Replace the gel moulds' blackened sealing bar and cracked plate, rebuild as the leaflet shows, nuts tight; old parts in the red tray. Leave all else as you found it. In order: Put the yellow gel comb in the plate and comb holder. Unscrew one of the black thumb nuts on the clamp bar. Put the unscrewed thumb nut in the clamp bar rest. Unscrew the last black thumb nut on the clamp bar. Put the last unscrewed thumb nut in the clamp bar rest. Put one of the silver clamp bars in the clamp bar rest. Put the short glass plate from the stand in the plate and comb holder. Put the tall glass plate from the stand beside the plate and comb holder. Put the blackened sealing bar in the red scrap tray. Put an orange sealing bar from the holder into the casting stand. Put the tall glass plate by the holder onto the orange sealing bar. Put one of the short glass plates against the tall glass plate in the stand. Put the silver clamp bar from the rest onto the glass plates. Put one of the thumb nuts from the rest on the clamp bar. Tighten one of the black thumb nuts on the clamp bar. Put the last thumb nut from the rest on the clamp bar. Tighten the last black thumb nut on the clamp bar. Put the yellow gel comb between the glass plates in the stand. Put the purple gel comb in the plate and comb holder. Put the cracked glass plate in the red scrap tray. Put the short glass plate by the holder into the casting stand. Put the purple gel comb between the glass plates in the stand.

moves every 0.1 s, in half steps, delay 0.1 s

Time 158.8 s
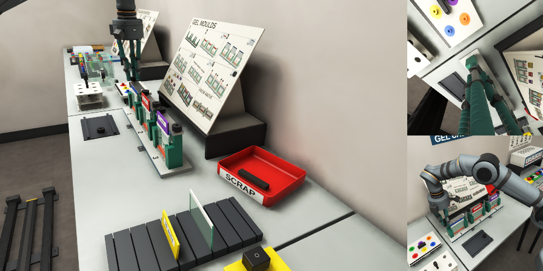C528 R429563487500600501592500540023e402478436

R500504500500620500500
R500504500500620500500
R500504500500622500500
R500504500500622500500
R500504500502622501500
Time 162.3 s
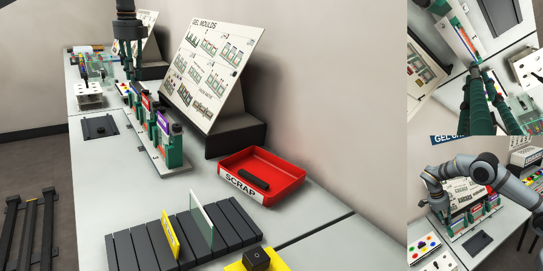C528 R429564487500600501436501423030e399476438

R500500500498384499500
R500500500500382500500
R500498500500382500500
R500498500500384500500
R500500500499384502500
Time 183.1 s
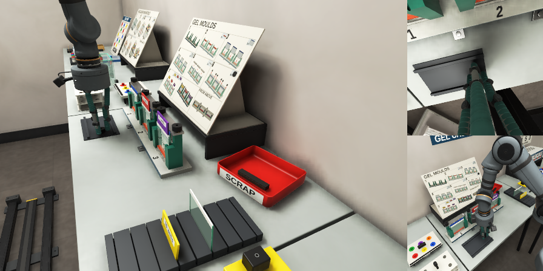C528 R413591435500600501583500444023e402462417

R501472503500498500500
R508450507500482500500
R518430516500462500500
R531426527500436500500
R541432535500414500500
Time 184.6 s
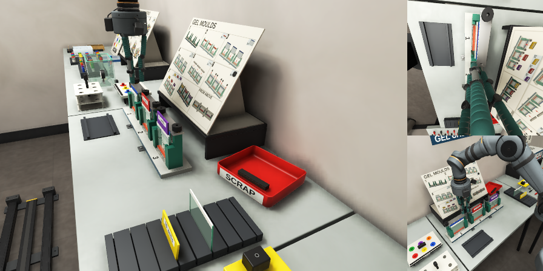C528 R441556459499600500522500598023e408464413

R515520513503480499500
R503518503
R500512500
hold
hold
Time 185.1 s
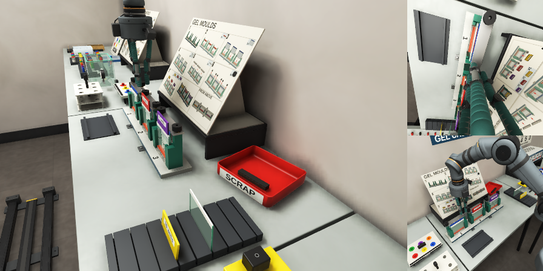C528 R442560461500600501513499599023e410466415

hold
R500502500
R502506501
R500508500
R500508500
R500506500
R500506500
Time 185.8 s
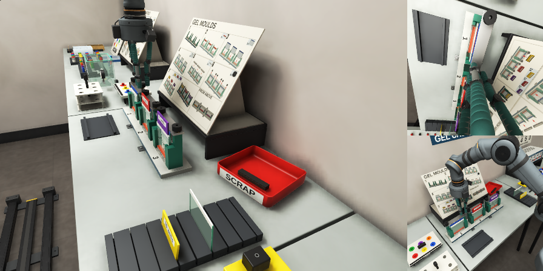C528 R443562461500600501513499599023e410467415

hold
hold
hold
R501504498
R500506500
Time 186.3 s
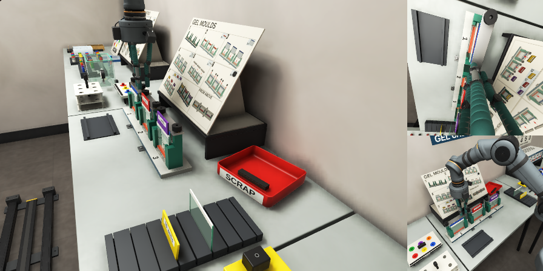C528 R443562461500600501513499599023e411467415

R500506500
R500506500500508500500
R500504500500550500500
R500502500500594500500
R500502500500614500500
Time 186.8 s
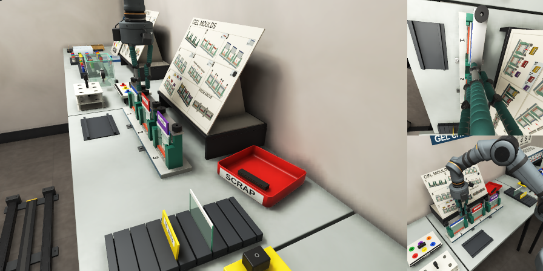C528 R443563461500600501547499588023e410467416

R500502500500620500500
R500502500500620500500
R500502500500618500500
R500502500500618500500
R500502500500620500500
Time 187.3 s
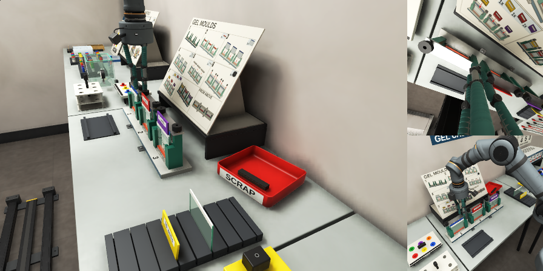C528 R443563461500600501599500486023e409466417

R500502500500620500500
R500502500500618500500
R500502500500618500500
R500502500500620500500
R500502500500620500500
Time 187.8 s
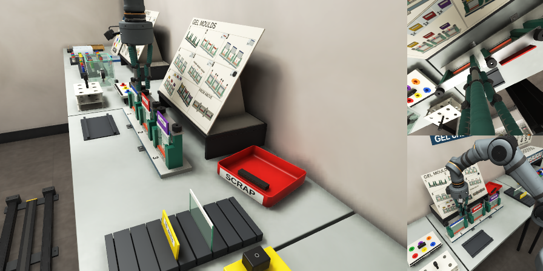C528 R443563461500600501542501409023e408465419

R500502500500620500500
R500502500500618500500
R500502500500618500500
R500502500500620500500
R498502499500620500500
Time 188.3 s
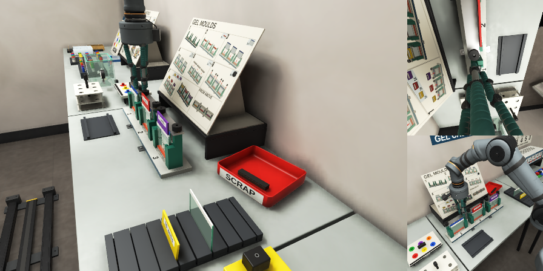C528 R443563461500600501429500430023e406465421

R498502499500618500500
R498502499500618500500
R498502499500620500500
R498502499500620500500
R498502499500620500500
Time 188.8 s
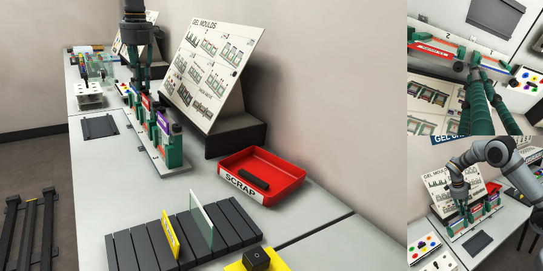C528 R443564461500600501402500522023e404466423

R498502499500612500500
R498502499500570500500
hold
R498502499500504500500
hold
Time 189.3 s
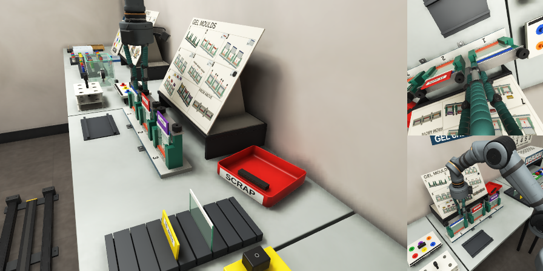C528 R443564461500600501428499569023e403466424

hold
R498502499500498500510
R498502499500498500507
hold
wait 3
R502500501500490500500
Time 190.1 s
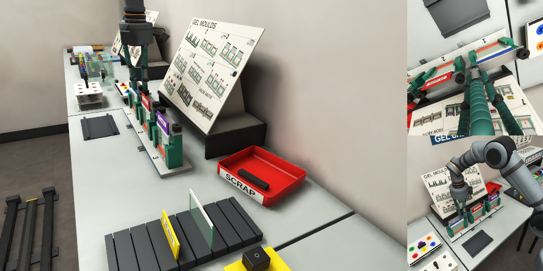C528 R442564460500600501427499569030e403466424

R502500501500452500500
R500500500500410500500
R500498500500388500500
R500498500502384501500
R502500501502384501500
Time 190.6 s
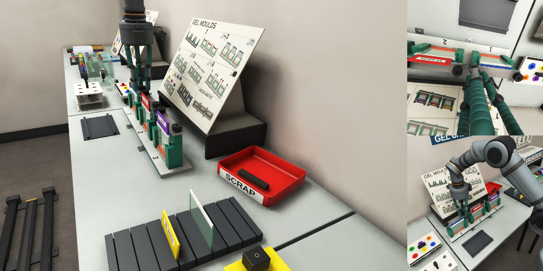C528 R442564460500600501400500498030e405465422

R502500501500384500500
R500500500500384500500
R499500502500384500500
R500500500500384500500
R500500500500384500500
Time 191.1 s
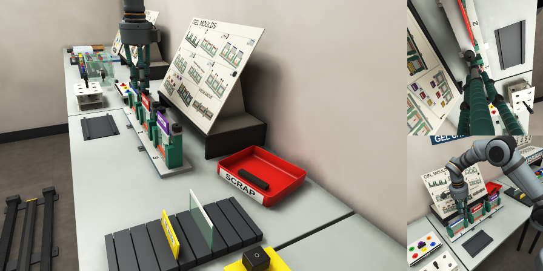C528 R443564461500600500455501410030e406465421

R501500498502386501500
R500500500499386502500
R500500500499384502500
R499500502500384500500
R500500500500384500500
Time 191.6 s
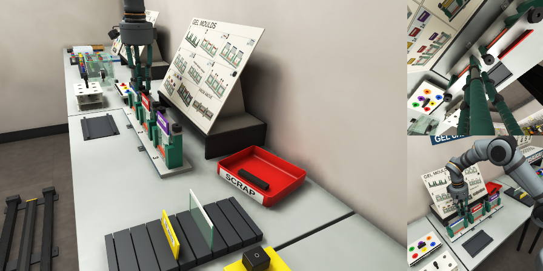C528 R443564461500600501558500418030e408466419

R500500500500384500500
R500500500500384500500
R500500500500384500500
R500500500499384502500
R500500500499386502500
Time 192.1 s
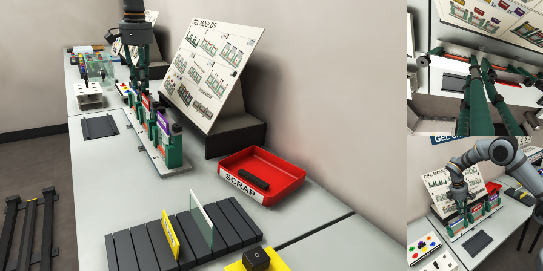C528 R443564461500600501599500513030e409466417

R500500500500386500500
R501500498500392500484
R500500500500432500500
R500500500500476500500
hold
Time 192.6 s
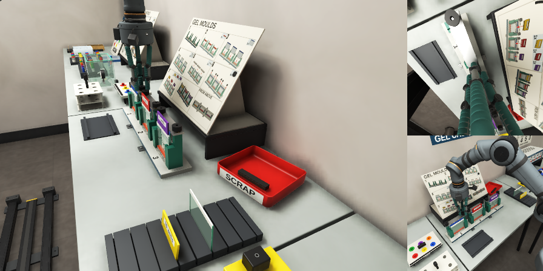C528 R443564461500600501565499576024e410467416

R500500500500500500500
hold
hold
hold
R500500500500508500500
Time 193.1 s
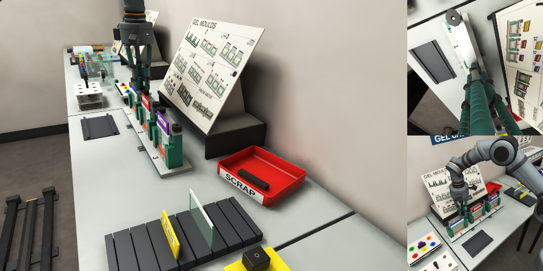C528 R443564461500600501565499576023e410467416

R500500500500550500500
R500500500500594500500
R500500500500616500500
R500500500500620500500
R500500500500620500500
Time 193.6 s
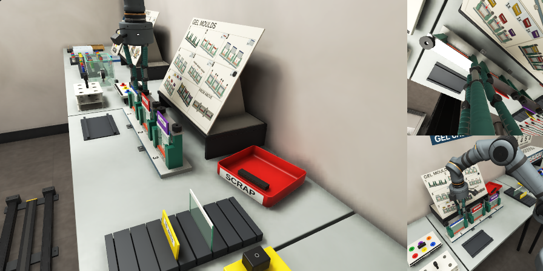C528 R443564461500600501600500506023e409466417

R500500500500620500500
R500500500500620500500
R500500500500620500500
R500500500500620500500
R500500500500620500500
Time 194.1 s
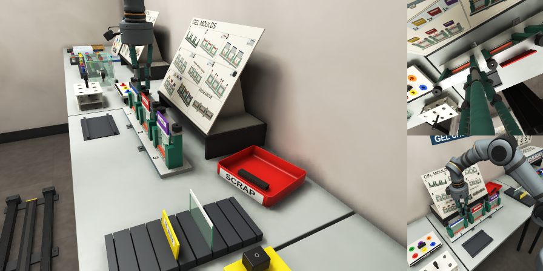C528 R443564461500600501549501413023e408466419

R500500500500622500500
R500500500500620500500
R500500500500620500500
R500500500500620500500
R500500500500620500500
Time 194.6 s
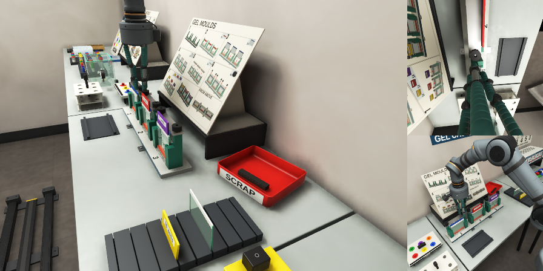C528 R443564461500600501442501418023e406465421

R500500500500620500500
R500500500500620500500
R498500499500620500500
R498500499500620500500
R498500499500620500500
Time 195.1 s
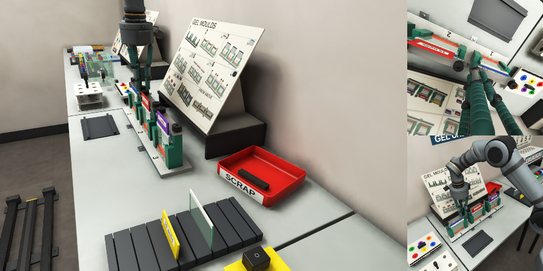C528 R443564461500600501401500517023e404465423

R498500499500620500500
R498500499500612500500
R498500499500570500500
R498500499500526500500
hold
